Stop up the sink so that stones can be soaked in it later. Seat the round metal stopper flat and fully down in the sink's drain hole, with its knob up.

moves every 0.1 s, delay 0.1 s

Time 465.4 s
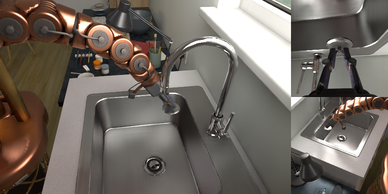C540 R521633391558581504492500600019e437547376

R479536461
R482538464
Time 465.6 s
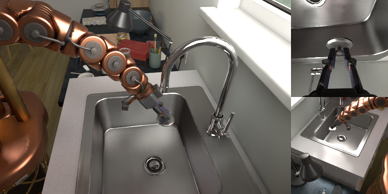C540 R517640383557582504493500600019e436549371

R484542466
R486543469
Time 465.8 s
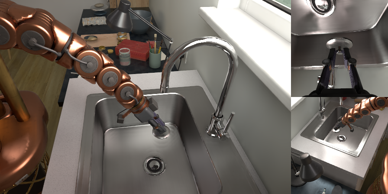C540 R514649376557582504492500600019e437553367

R487544474
R491542480
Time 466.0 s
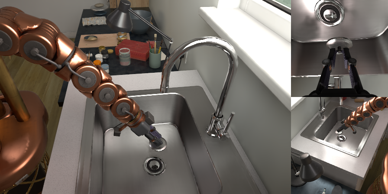C540 R511658370557582504493500600019e439558364

R494536487
R496525493
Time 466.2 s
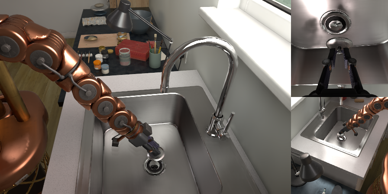C540 R510667367557582504493500600019e442563364

R498511497
hold
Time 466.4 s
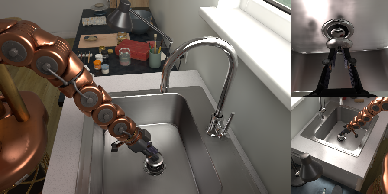C540 R509670366557582504493500600019e443566364

hold
hold
R501507500
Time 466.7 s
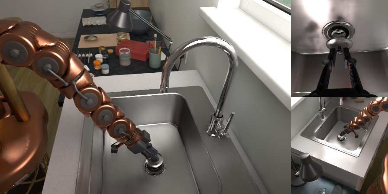C540 R509670366557582504493500600019e443566364

R501514499
R501518499
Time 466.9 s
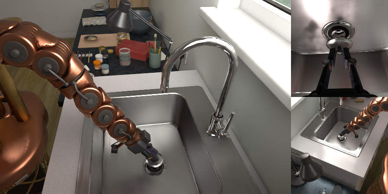C540 R509672366557582504493500600019e445568365

R500517499
R500514500
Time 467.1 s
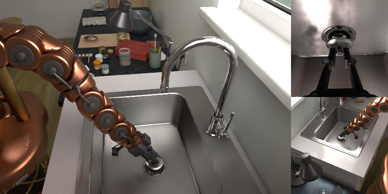C540 R510676366557582504493500600019e446571365

R499509500
R499504500
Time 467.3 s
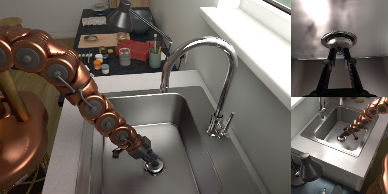C540 R510678366557582504493500600019e447573366

hold
hold
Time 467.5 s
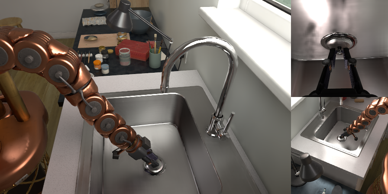C540 R510679366558582504493501600019e447573367

R500501499
R500500499501500500524
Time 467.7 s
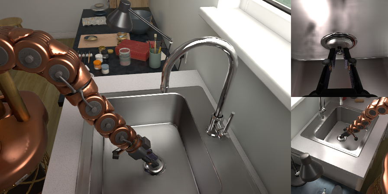C540 R510679366557582504493500600019e447573366

hold
hold
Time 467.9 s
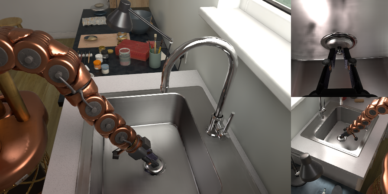C540 R510679366557582504493500600024e447573366

hold
hold
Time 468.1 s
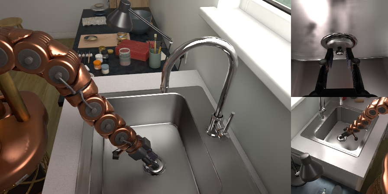C540 R510679366557582505493500600040e447573366

hold
R499498500
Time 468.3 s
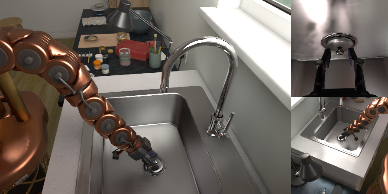C540 R510679366557582505493500600043e447573366

R498492500
R496484500500500501510
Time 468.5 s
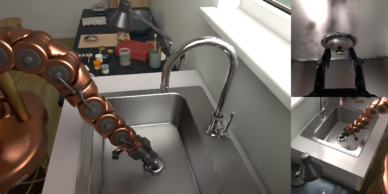C540 R509677366558582505493500600043e446572365

R494471500
R492461500499500503523
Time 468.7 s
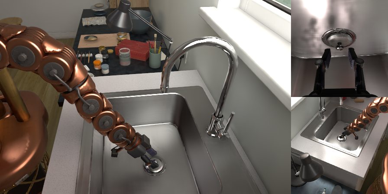C540 R508672366557582504493500600049e443567364

R491453500499500505500
R491450499500500507524
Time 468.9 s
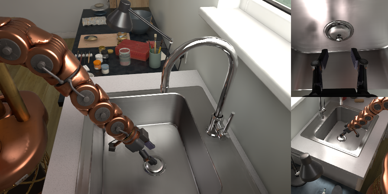C540 R506662366555584504493500600065e439558361

R491449499500500508500
R491448499499500509519
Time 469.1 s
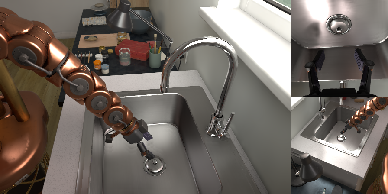C540 R504651365550586504493500600080e434550356

R490451499499500509500e482471484
R492454499499500508513e485476487
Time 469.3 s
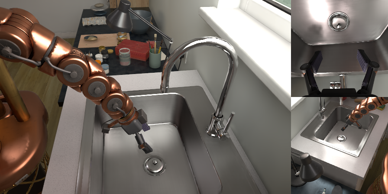C540 R502640365545589504492500600090e430544353

R493466499499501506500
R496478500500501505500
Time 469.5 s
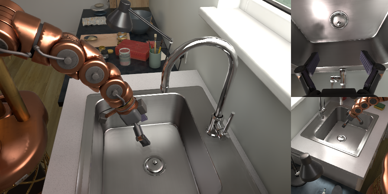C540 R501632365541591503493500600096e427540351

R498489500500500503500
hold
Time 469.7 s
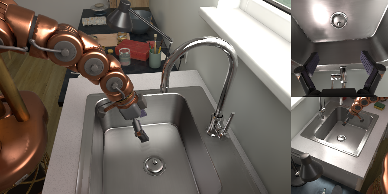C540 R500629365539592503493499600096e427539350

hold
hold
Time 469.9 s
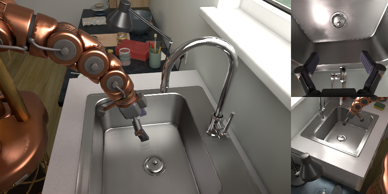C540 R500629365539592503493500600096e427539351

hold
hold
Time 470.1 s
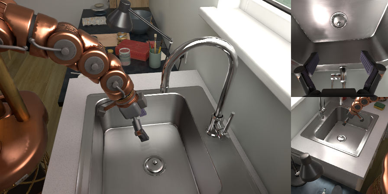C540 R500629365539592503493500600096e427539351

hold
hold
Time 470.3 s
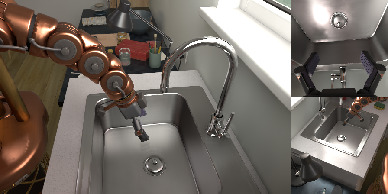C540 R500629365539592503493500600096e427539351

hold
hold
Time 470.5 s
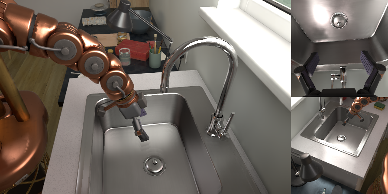C540 R500629365539592503493500600096e427539351

done
